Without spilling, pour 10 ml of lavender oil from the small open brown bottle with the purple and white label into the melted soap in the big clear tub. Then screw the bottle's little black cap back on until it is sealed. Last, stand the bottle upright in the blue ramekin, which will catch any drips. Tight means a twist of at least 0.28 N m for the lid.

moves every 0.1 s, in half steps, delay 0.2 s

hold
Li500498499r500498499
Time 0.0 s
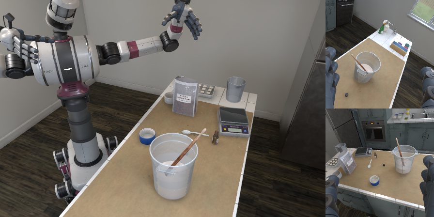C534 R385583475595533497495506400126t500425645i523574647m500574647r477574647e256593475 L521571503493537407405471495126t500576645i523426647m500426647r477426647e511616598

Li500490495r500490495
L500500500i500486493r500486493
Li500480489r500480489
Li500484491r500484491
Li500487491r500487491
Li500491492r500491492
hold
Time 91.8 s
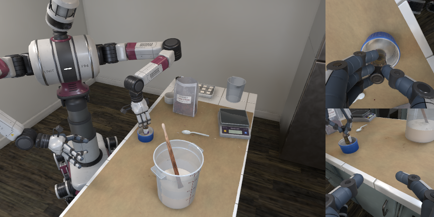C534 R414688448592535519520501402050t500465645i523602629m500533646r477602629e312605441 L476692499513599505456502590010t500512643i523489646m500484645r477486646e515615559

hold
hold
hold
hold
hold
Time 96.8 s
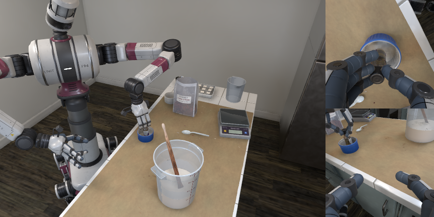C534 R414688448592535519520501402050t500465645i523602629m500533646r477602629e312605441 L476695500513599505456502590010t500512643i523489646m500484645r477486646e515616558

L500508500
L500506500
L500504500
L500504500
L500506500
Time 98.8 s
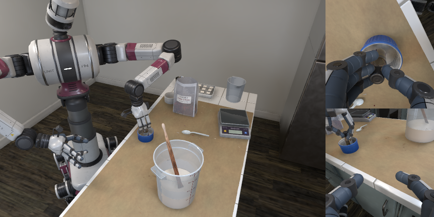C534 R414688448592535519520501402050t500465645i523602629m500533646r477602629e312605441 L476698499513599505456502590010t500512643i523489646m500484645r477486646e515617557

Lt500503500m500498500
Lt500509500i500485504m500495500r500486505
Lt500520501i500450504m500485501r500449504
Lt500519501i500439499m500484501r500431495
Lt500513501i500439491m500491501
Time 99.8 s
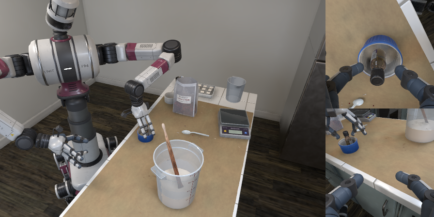C534 R414688448592535519520501402050t500465645i523602629m500533646r477602629e312605441 L476698499513599505456502590048t500533645i523414641m500467647r477413640e515617557

Li500495496r500497497
hold
hold
hold
L500496500
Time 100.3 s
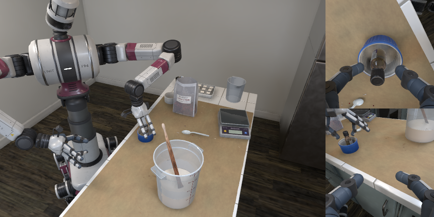C534 R414688448592535519520501402050t500465645i523602629m500533646r477602629e312605441 L476698499513599505456502590048t500534645i523398630m500468646r477398630e515617557

L501482498
L501464498
L502446496
L502434492496500498500
L505424478489500494500
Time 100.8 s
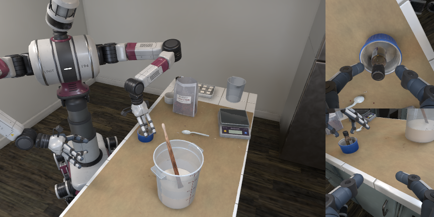C534 R414688448592534519520501402050t500465645i523602629m500533646r477602629e312605441 L476694499513599505456502590048t500534645i523397629m500468646r477398629e515616558

L509420464483500493500
L509424455480500491500
L509434455478500490500
L509446459478500490500
L508458465482500492500
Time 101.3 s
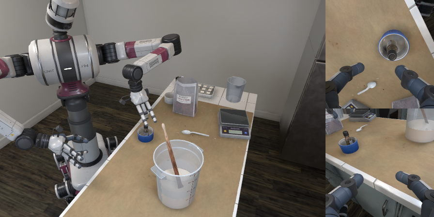C534 R414688448592534519520501402050t500465645i523602629m500533646r477602629e312605441 L478675492518598493456514589048t500534645i523397629m500468646r477398629e514608560

L504476480e498500495
L502492492496500498500
hold
hold
hold
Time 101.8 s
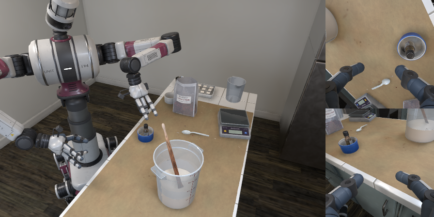C534 R414688448592535519520501402050t500465645i523602629m500533646r477602629e312605441 L480665485523595481458527586048t500534645i523397629m500468646r477398629e513606559

hold
hold
hold
hold
hold
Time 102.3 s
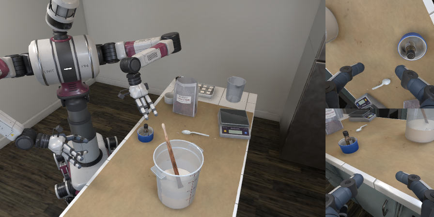C534 R414688448592535519520501402050t500465645i523602629m500533646r477602629e312605441 L480666485523595481458527586048t500534645i523397629m500468646r477398629e513606560

hold
hold
hold
hold
hold
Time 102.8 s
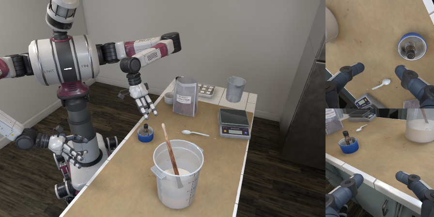C534 R414688448592535519520501402050t500465645i523602629m500533646r477602629e312605441 L480666485523595481458527586048t500534645i523397629m500468646r477398629e513606560

hold
hold
hold
hold
hold
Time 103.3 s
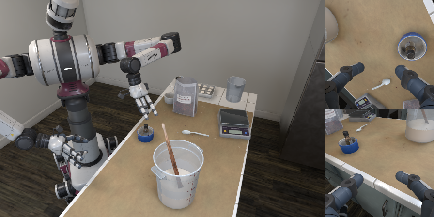C534 R414688448592535519520501402050t500465645i523602629m500533646r477602629e312605441 L480666485523595481458527586048t500534645i523397629m500468646r477398629e513606560

hold
hold
hold
hold
hold
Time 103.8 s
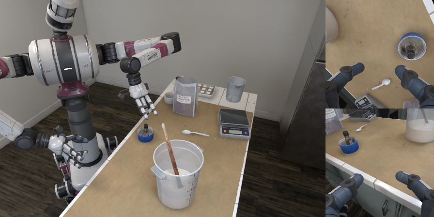C534 R414688448592535519520501402050t500465645i523602629m500533646r477602629e312605441 L480666485523595481458527586048t500534645i523397629m500468646r477398629e513606560

hold
hold
hold
hold
hold
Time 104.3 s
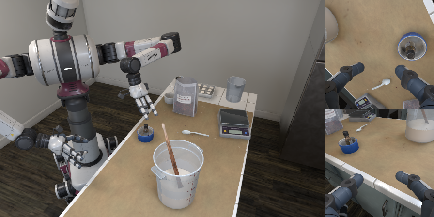C534 R414688448592535519520501402050t500465645i523602629m500533646r477602629e312605441 L480666485523595481458527586048t500534645i523397629m500468646r477398629e513606560

hold
hold
hold
hold
hold
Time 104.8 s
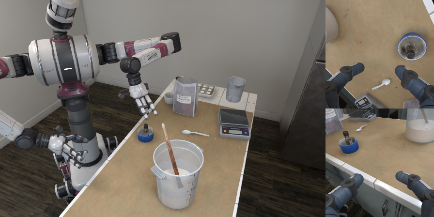C534 R414688448592535519520501402050t500465645i523602629m500533646r477602629e312605441 L480666485523595481458527586048t500534645i523397629m500468646r477398629e513606560

hold
hold
hold
hold
hold
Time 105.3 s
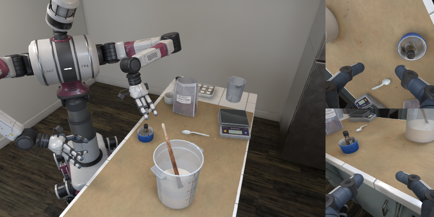C534 R414688448592535519520501402050t500465645i523602629m500533646r477602629e312605441 L480666485523595481458527586048t500534645i523397629m500468646r477398629e513606560

hold
hold
hold
hold
hold
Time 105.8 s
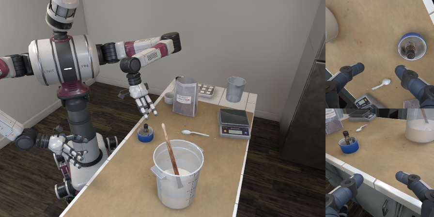C534 R414688448592535519520501402050t500465645i523602629m500533646r477602629e312605441 L480666485523595481458527586048t500534645i523397629m500468646r477398629e513606560

done
